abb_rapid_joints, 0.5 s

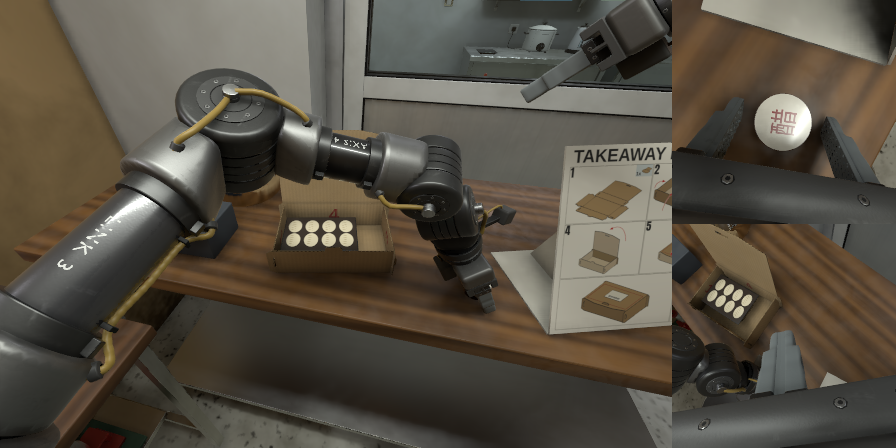R joints 134 42 -94 91 -69 29 -74, 577 -208 337, 42 51 -75, 77 -64 0, 0. L joints 107 -11 -107 83 -43 8 -64, 498 -208 17, 12 -48 -87, -97 -23 0, 75. Torso joints 674. Base. Head 7 39. Camera 135 10 442, 77 9 -63, 12 -99 0
T_ROB_R: MoveAbsJ [133.5,41.7,-93.7,91.5,-69.1,29.3,-74.0], vmax, fine, tool0;
T_ROB_R: g_MoveTo 0.0;
T_ROB_L: MoveAbsJ [107.4,-11.5,-107.1,83.2,-43.0,7.8,-64.4], vmax, fine, tool0;
T_ROB_L: g_MoveTo 75.0;
Set_torso [673.7];
Set_base [0.0,0.0,0.0];
Set_head [6.9,39.3];

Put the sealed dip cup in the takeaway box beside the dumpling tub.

T_ROB_L: MoveAbsJ [107.4,-11.6,-107.1,82.9,-43.1,8.0,-64.4], vmax, fine, tool0;
T_ROB_L: g_MoveTo 36.6;
